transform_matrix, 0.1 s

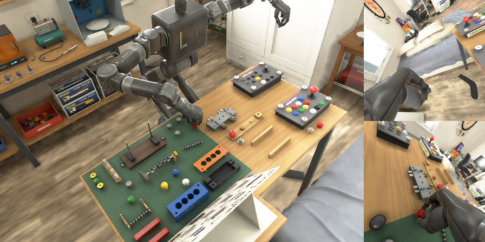R 493 -322 838, 0 0 -100, 71 71 0, 12, tips 15 27 125, 15 64 126, 6 44 70, -9 40 61, -21 40 56. L 369 462 993, 0 0 -100, -95 -31 0, 0, tips 12 -44 121, 24 -47 125, 7 -54 126, -10 -42 61, -22 -40 55. Base. Camera 1192 -866 1735, -59 40 -70, 63 77 -10
right matrix: -0.708 0.706 -0.001 0.493 0.706 0.708 0.002 -0.322 0.002 0.001 -1.000 0.838; gripper: 0.012; thumb: 0.015 0.027 0.125; index: 0.015 0.064 0.126; middle: 0.006 0.044 0.070; ring: -0.009 0.040 0.061; little: -0.021 0.040 0.056
left matrix: 0.305 -0.952 0.005 0.369 -0.952 -0.305 -0.004 0.462 0.005 -0.003 -1.000 0.993; gripper: 0.000; thumb: 0.012 -0.044 0.121; index: 0.024 -0.047 0.125; middle: 0.007 -0.054 0.126; ring: -0.010 -0.042 0.061; little: -0.022 -0.040 0.055
base: 0.000 0.000 0.000

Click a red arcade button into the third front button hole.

right matrix: -0.728 0.686 -0.002 0.490 0.686 0.728 0.001 -0.298 0.002 0.000 -1.000 0.863; gripper: 0.000; thumb: 0.016 0.037 0.123; index: 0.017 0.055 0.124; middle: 0.006 0.043 0.067; ring: -0.010 0.040 0.060; little: -0.021 0.040 0.055
left matrix: 0.305 -0.952 0.004 0.368 -0.952 -0.305 -0.005 0.462 0.006 -0.002 -1.000 0.993; thumb: 0.012 -0.043 0.121; middle: 0.006 -0.051 0.124; little: -0.021 -0.040 0.054
